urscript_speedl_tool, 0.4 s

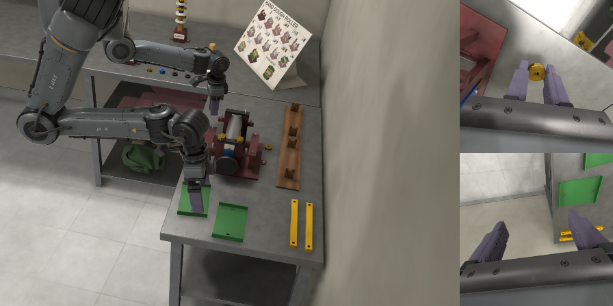R 11 832 859, 17 98 -2, 10 0 100, 94. L 38 1004 1512, 0 100 0, -19 0 98, 27. Base. Camera 1084, 6 62 78, 99 -10 0

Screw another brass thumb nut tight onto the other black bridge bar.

speedl(in_tool([0.000, 0.000, 0.000, 0.00, 0.00, 0.00]), a=5) # right
rq_move(0) # right
speedl(in_tool([-0.060, -0.081, -0.134, 0.01, -0.01, -1.49]), a=5) # left
rq_move(198) # left
set_base([0.000, 0.000, 0.000])
